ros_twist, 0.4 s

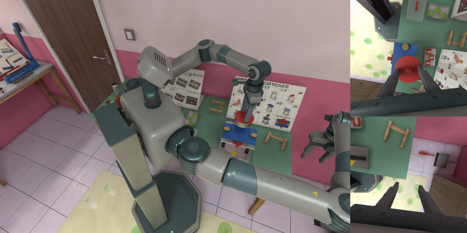R 609 -469 197, 0 0 -100, 57 -82 0, 63. L 491 -142 303, 0 0 -100, 61 79 0, 60. Base. Camera -127 -495 987, 34 60 -73, 83 -56 -7

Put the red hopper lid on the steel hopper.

right_twist: {linear: {x: 0.000, y: 0.000, z: 0.000}, angular: {x: 0.00, y: 0.00, z: 0.00}}
right_gripper: {position: 0.063}
left_twist: {linear: {x: -0.126, y: 0.077, z: 0.057}, angular: {x: 0.00, y: 0.00, z: 0.00}}
left_gripper: {position: 0.060}
cmd_vel: {linear: {x: 0.000, y: 0.000}, angular: {z: 0.000}}
